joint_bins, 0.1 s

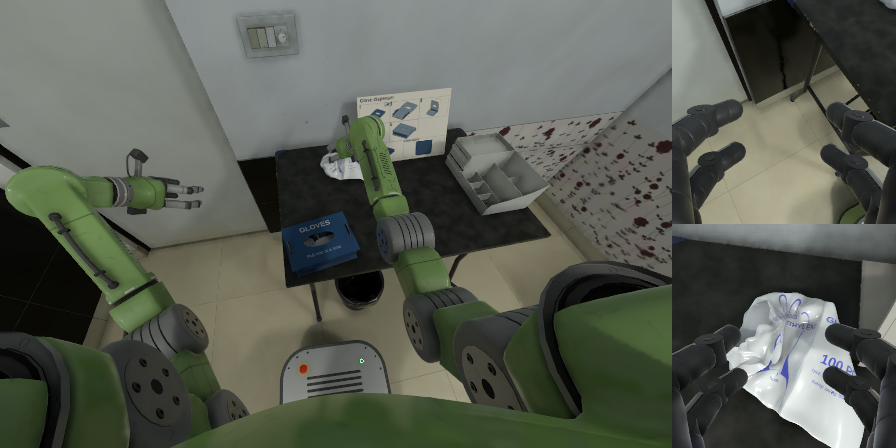R joints -5 26 48 31 30 -76 100, 788 -108 853, 63 18 -76, 27 -96 0, 60, tips 19 -38 147, 18 38 147, -18 39 146, -18 -38 147. L joints 35 -18 90 53 79 -122 87, 558 345 951, 61 -29 -73, -43 -90 0, 60, tips 18 38 146, 18 -38 147, -18 -38 147, -18 38 147. Torso joints 576. Base. Head -7 56. Camera 104 -8 1411, 55 -7 -83, -12 -99 0

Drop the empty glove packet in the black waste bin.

128 131 120 125 125 137 124 123 128 128 128 128 128 128 128 128 128 128 128 128 128 128 128 128 128 128 128 121 128 128 128 128 128 128 128 128 128 128 128 128 128 128 128 128 128 128
